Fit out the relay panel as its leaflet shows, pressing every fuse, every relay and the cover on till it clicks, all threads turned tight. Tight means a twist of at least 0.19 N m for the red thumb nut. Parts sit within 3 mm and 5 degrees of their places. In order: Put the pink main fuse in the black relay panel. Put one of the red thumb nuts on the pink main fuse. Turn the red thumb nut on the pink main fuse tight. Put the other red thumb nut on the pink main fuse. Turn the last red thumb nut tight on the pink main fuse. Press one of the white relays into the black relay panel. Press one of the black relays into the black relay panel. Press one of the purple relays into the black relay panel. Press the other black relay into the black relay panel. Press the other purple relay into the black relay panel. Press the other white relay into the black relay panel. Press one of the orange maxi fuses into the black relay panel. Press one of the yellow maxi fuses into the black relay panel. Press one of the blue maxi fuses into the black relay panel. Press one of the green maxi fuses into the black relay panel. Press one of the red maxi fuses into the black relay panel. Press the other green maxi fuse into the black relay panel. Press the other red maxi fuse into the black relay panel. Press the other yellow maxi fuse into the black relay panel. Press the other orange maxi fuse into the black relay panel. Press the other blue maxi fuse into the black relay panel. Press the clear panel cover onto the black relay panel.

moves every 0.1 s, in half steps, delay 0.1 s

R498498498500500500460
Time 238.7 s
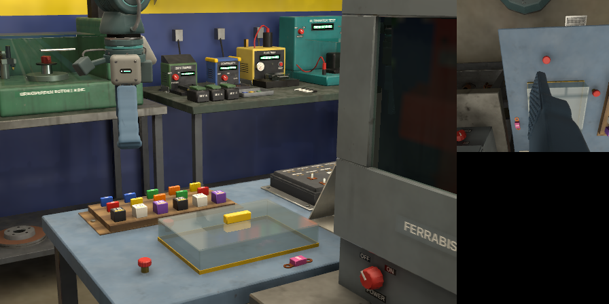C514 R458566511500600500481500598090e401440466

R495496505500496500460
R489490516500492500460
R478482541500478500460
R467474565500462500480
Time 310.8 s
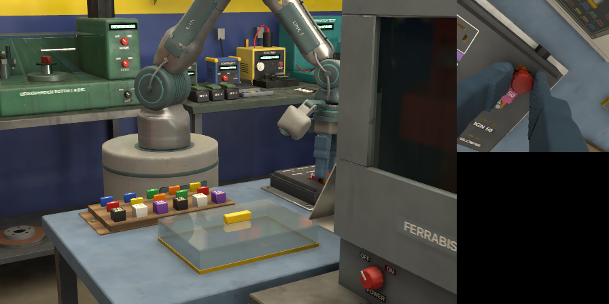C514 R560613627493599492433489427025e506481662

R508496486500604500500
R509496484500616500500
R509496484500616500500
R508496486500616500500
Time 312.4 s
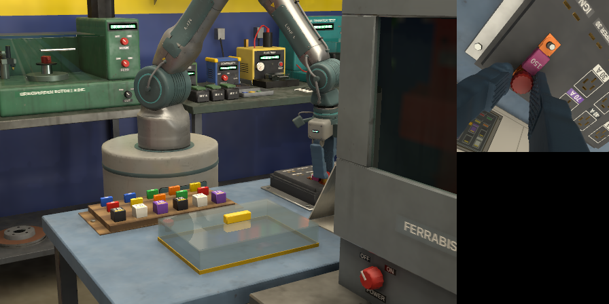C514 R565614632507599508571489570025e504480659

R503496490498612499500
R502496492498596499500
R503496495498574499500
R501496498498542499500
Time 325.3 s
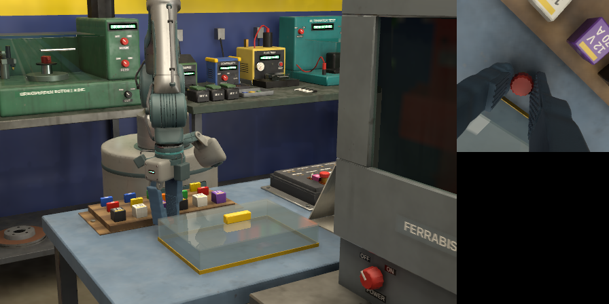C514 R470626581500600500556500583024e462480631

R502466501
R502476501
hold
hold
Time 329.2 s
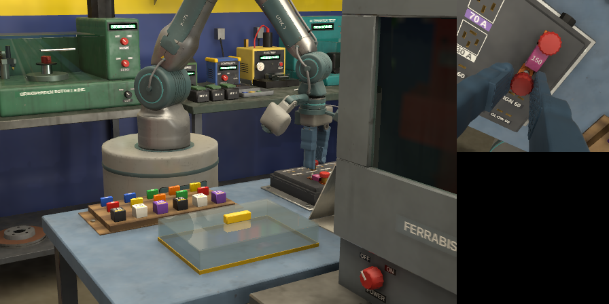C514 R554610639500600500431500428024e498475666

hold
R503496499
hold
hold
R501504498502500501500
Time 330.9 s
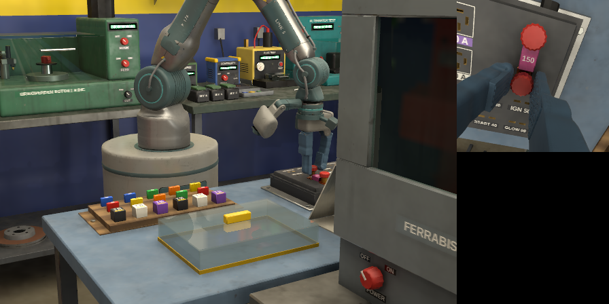C514 R553614639500600500404500472024e499476666

R508500486500616500500
R507500488500616500500
R509500489500616500500
R509500489500614500500
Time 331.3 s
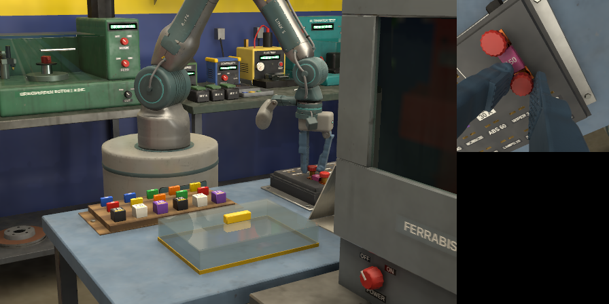C514 R553614642500600499414500550024e499475667

R509500489498614499500
R508500491498616499500
R508500491498616499500
R508502491498616499500
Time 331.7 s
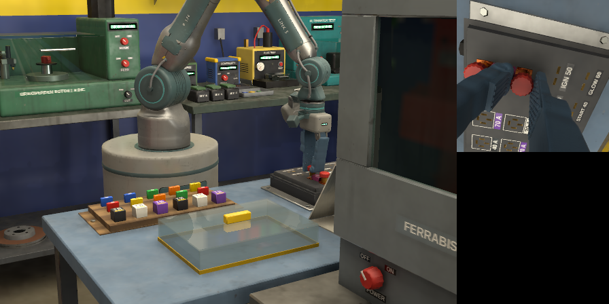C514 R555614643499600499477501597024e501476668

R508502491498616499500
R505502491498616499500
R505502491498614499500
R505502491498614499500
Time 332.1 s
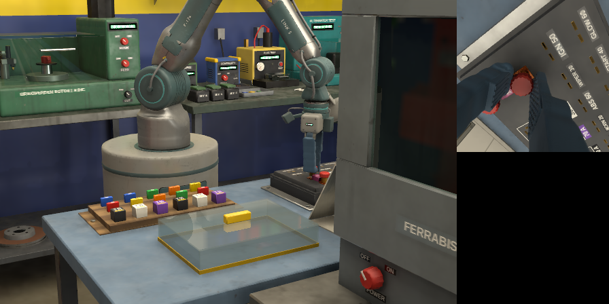C514 R557614643499600500554500584024e502477667

R505502491498616499500
R503502490497616501500
R503502490497616501500
R503502490497616501500
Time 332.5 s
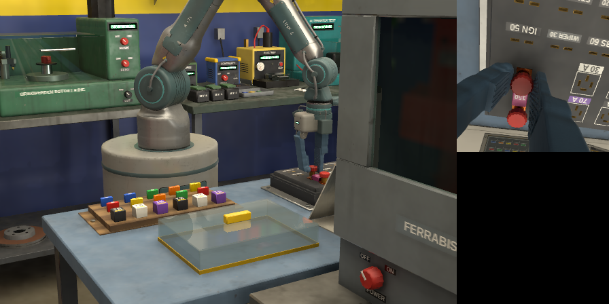C514 R559614641500600501598500519024e503477666

R501502489498616499500
R501502489498616499500
R502502488498616499500
R502502488498616499500
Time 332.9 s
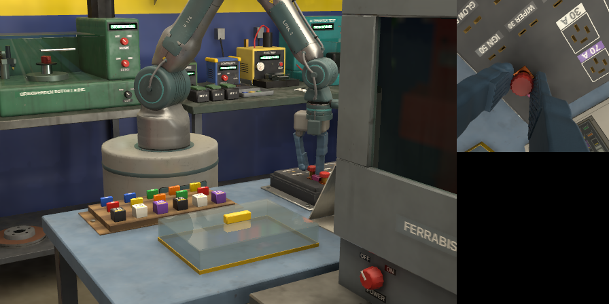C514 R558614639501600501581500442024e502478665

R502500488498616499500
R502498488498616499500
R503496486498614499500
R504492489498596499500
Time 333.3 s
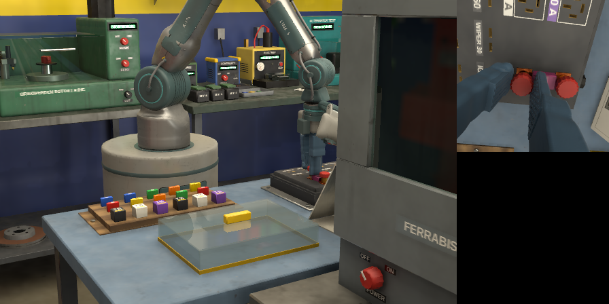C514 R556614637501600500514500401024e501477665

R503490490498572499500
R503488495498540499500
R502488497
hold
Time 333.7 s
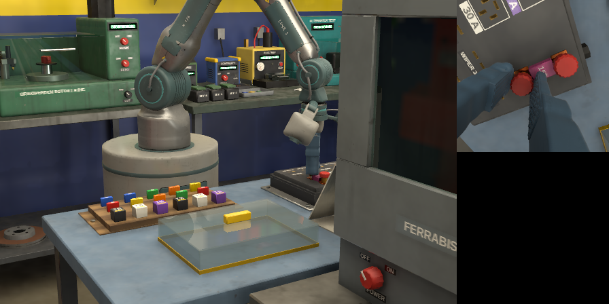C514 R555614637500600500480500402024e500477665

R501488498499500502500
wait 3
R501492498500498500510
R503496499500492500507
R502498501499474502500
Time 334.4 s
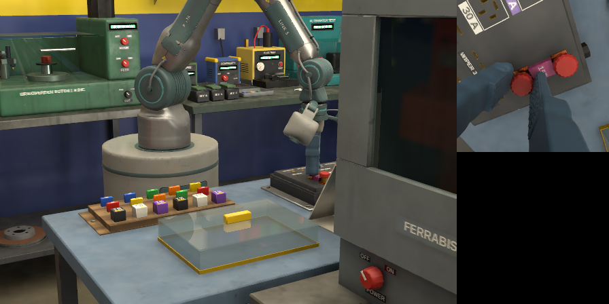C514 R555613637500600499482499402034e500476665

R499500502499450502500
R495500504500420500500
R492498507501396498500
R489498507503384499500
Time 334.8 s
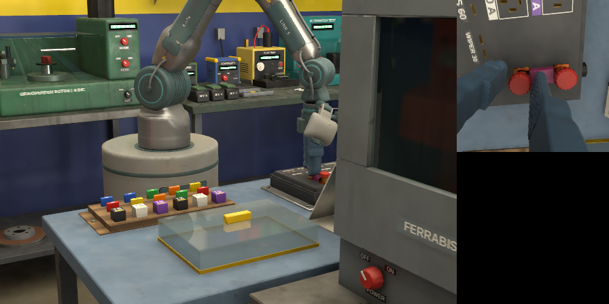C514 R557614637500600500533499406031e502477665

R489498507503380499500
R489496507503380499500
R489496507503380499500
R488496509503382499500
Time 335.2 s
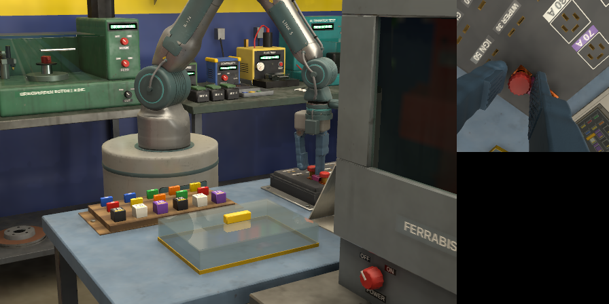C514 R559614639502600499593498462031e502477666

R485498510503382499500
R485498510504382498500
R485496510504380498500
R488492509504380498500
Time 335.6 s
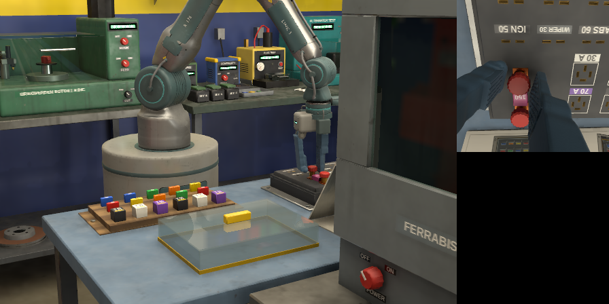C514 R559614642503600502590496544031e501477667

R487490511503382499500
R487486511503382499500
R486482513504382498500
R486484513502382497500
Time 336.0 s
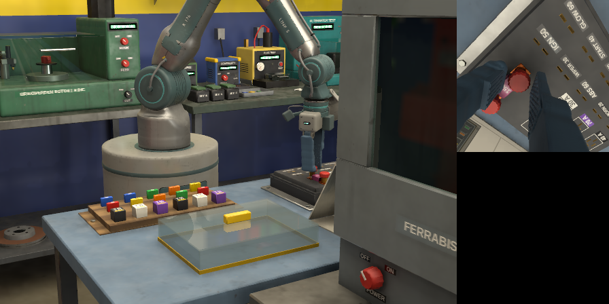C514 R557611644501600505528495596031e500475667

R488490514501382498500
R489496515503380499500
R489498515503380499500
R488498514504380498500
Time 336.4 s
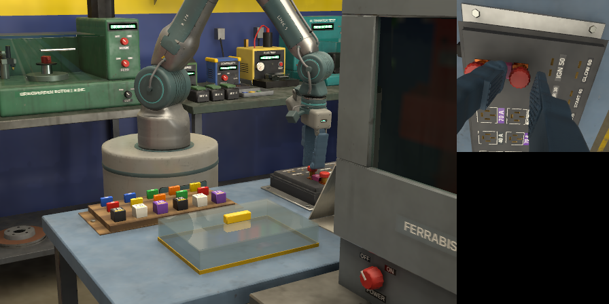C514 R554610644496600505447494584031e499475667

R488498514501382498500
R490504513501382498500
R492510514503382499500
R490510513503382499500
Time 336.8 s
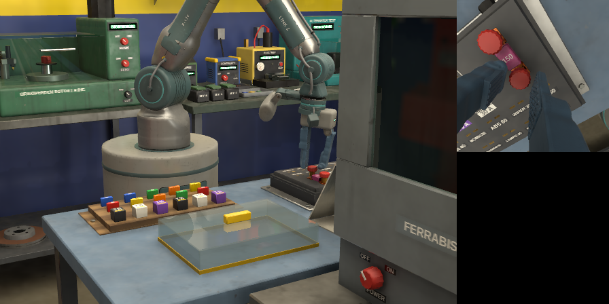C514 R552612641492600501402492517031e500476667

R490508513503382499500
R490504513501382498500
R491500511503384499500
R492496509503402499500
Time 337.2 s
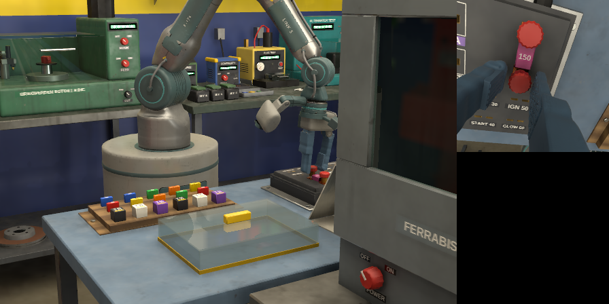C514 R553613638493600494422491438031e502477667

R495496504503426499487
R497498501500458500500
R498498499
hold
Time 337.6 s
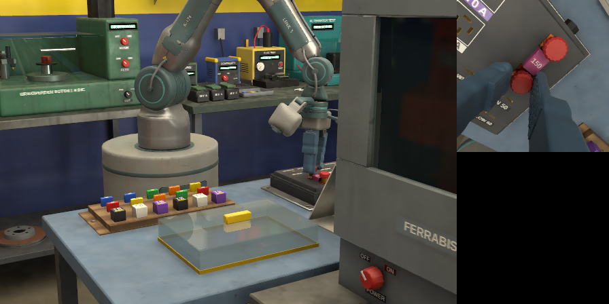C514 R554613638494599491448490415025e502476668

R503496499502506501500
R505496496502526501500
R504496493502552501500
R506496490500582500500
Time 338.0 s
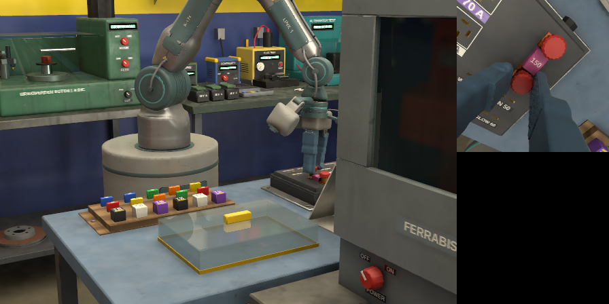C514 R553613638494599492434490426025e502476668

R507496488500602500500
R508496486500612500500
R508496486500614500500
R508496486500614500500
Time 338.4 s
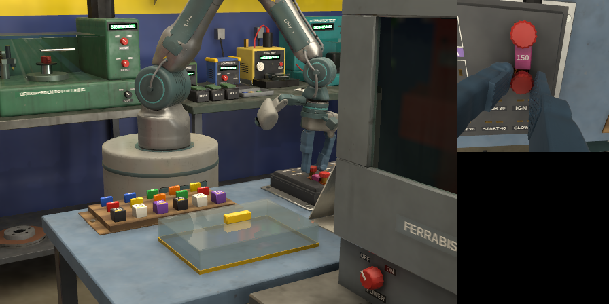C514 R552613640490599498401490491025e502477667

R508496486500614500500
R507496488500616500500
R509496489500616500500
R509496489500614500500
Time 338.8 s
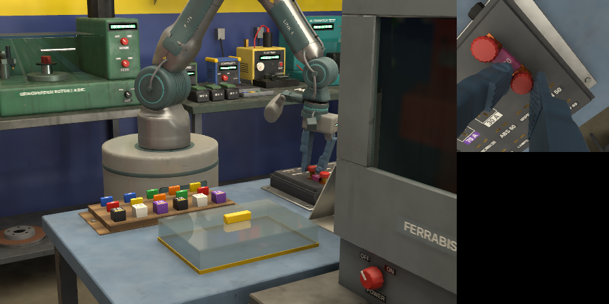C514 R553613643492599506426490566025e502477665

R508496491500614500500
R506496490498614499500
R506496490498614499500
R506496490500614500500
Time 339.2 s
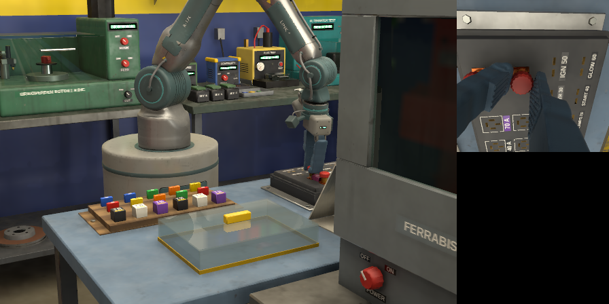C514 R556613644499599510496490599025e501477665

R506496490500614500500
R506496490498614499500
R504496489498614499500
R504496489498614499500
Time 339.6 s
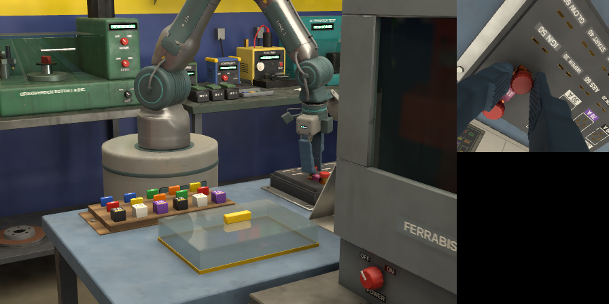C514 R558613643506599508569490571025e500476665

R504496489498616499500
R504496489497616501500
R504496489497614501500
R502496488498614499500
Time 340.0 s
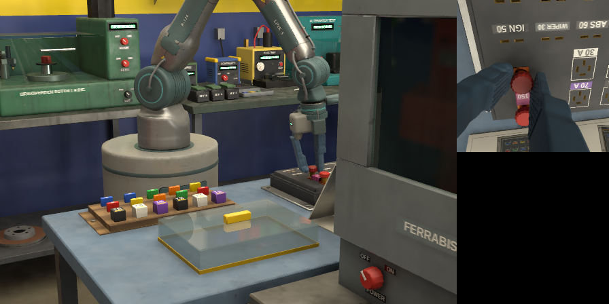C514 R559613640510600501600490498025e499475666

R502496488498614499500
R502496488498614499500
R502496488498614499500
R503496486500614500500
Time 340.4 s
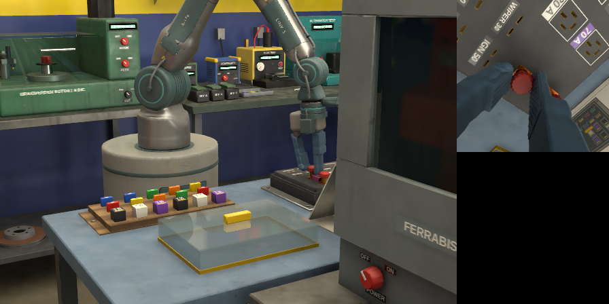C514 R558613638507600493568490427025e499475667

R503496486501612498500
R504494489501596498500
R503494490498572499500
R503494495500540500500
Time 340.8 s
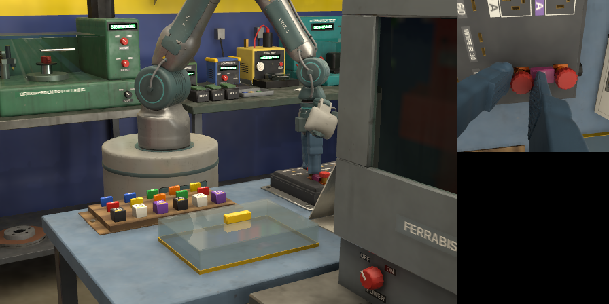C514 R556613637501600490507490401025e500476668

hold
hold
hold
R503496499501498498510
R502498501501492498506
